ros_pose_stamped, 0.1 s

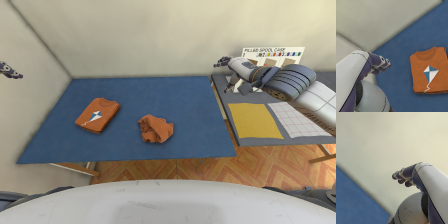R 527 -226 352, 47 17 -87, 81 30 50, 96, tips 15 -12 123, 21 106 124, 4 106 125, -13 107 122, -28 104 102. L 397 511 420, -4 -3 -100, -100 -7 4, 96, tips 15 12 123, 21 -106 124, 4 -106 125, -13 -107 122, -28 -104 102. Base. Head 0 54. Camera 123 0 669, 58 0 -81, 0 -100 0
right_pose: {position: {x: 0.5271, y: -0.2256, z: 0.3521}, orientation: {x: 0.551, y: 0.793, z: 0.212, w: 0.150}}
right_gripper: {position: 0.0960}
right_thumb: {thumb_x: 0.0150, thumb_y: -0.0121, thumb_z: 0.1231}
right_index: {index_x: 0.0211, index_y: 0.1057, index_z: 0.1242}
right_middle: {middle_x: 0.0040, middle_y: 0.1063, middle_z: 0.1253}
right_ring: {ring_x: -0.0125, ring_y: 0.1067, ring_z: 0.1216}
right_little: {little_x: -0.0281, little_y: 0.1044, little_z: 0.1022}
left_pose: {position: {x: 0.3975, y: 0.5108, z: 0.4205}, orientation: {x: 0.732, y: -0.681, z: -0.002, w: 0.025}}
left_gripper: {position: 0.0960}
left_thumb: {thumb_x: 0.0150, thumb_y: 0.0120, thumb_z: 0.1231}
left_index: {index_x: 0.0211, index_y: -0.1056, index_z: 0.1242}
left_middle: {middle_x: 0.0040, middle_y: -0.1062, middle_z: 0.1253}
left_ring: {ring_x: -0.0126, ring_y: -0.1069, ring_z: 0.1215}
left_little: {little_x: -0.0281, little_y: -0.1044, little_z: 0.1022}
base: {forward: 0.0000, left: 0.0000, turn_left: 0.000}
head: {pan: 0.001, tilt: 0.950}

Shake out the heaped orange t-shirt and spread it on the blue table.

right_pose: {position: {x: 0.5271, y: -0.2256, z: 0.3524}, orientation: {x: 0.551, y: 0.793, z: 0.212, w: 0.150}}
right_thumb: {thumb_x: 0.0149, thumb_y: -0.0120, thumb_z: 0.1231}
right_index: {index_x: 0.0211, index_y: 0.1056, index_z: 0.1243}
right_ring: {ring_x: -0.0126, ring_y: 0.1067, ring_z: 0.1216}
right_little: {little_x: -0.0281, little_y: 0.1043, little_z: 0.1022}
left_pose: {position: {x: 0.4081, y: 0.5043, z: 0.3975}, orientation: {x: 0.749, y: -0.661, z: -0.002, w: 0.044}}
base: {forward: 0.0000, left: -0.0002, turn_left: 0.000}
head: {pan: 0.003, tilt: 0.950}
